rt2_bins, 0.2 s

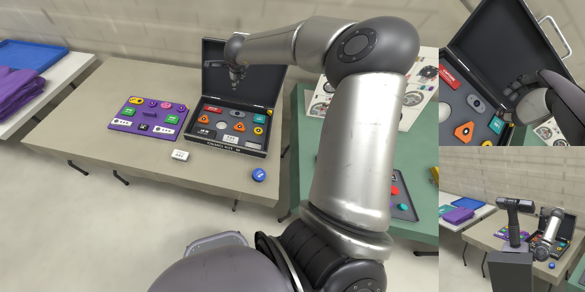R 628 -210 252, 0 0 -100, 87 -50 0, 23, tips 12 22 105, 20 56 106, 6 57 105, -8 34 55. Base. Head -14 57. Camera 119 -19 662, 52 -13 -84, -25 -97 0

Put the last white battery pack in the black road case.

0 122 132 122 128 128 132 151 128 122 128 128 135 128 128 136 128 128 128 128 128 128 128 128 128
